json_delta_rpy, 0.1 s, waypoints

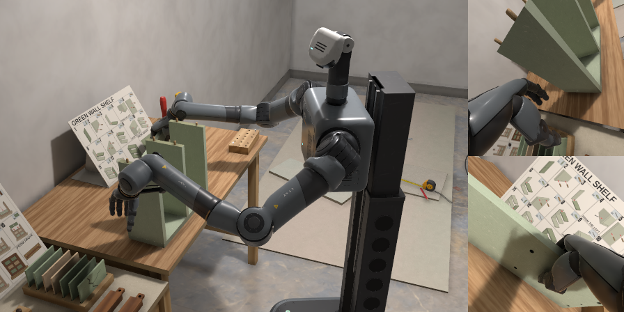R 663 -524 77, 0 -1 -100, 98 -17 0, 11, tips 16 32 123, 25 59 125, 6 59 124, -14 59 121. L 694 146 174, 18 11 -98, -37 93 3, 70, tips 17 -3 124, 27 -90 125, 6 -90 125, -16 -90 121. Base. Camera 383 1427 1092, -1 -88 -48, -100 2 -1

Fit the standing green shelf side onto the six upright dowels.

{"right": {"position": {"x": -1.8, "y": 5.4, "z": 42.5}, "rotation": {"roll": 0.0, "pitch": 0.0, "yaw": -0.1}, "grip": 0.00, "thumb": {"thumb_x": 10.3, "thumb_y": 52.0, "thumb_z": -35.4}, "index": {"index_x": -3.0, "index_y": -33.1, "index_z": -19.0}, "middle": {"middle_x": 0.0, "middle_y": -17.0, "middle_z": -8.3}, "ring": {"ring_x": 1.0, "ring_y": -9.3, "ring_z": -3.8}}, "left": {"position": {"x": -0.3, "y": 0.2, "z": 0.2}, "rotation": {"roll": 0.0, "pitch": -0.2, "yaw": 0.0}, "thumb": {"thumb_x": 0.7, "thumb_y": 0.3, "thumb_z": 0.1}, "index": {"index_x": 0.2, "index_y": 0.2, "index_z": 0.0}, "middle": {"middle_x": 0.0, "middle_y": -0.8, "middle_z": 0.0}, "ring": {"ring_x": -0.2, "ring_y": 0.1, "ring_z": -0.1}}, "base": {"forward": 0.1, "left": 0.0, "turn_left": 0.1}}
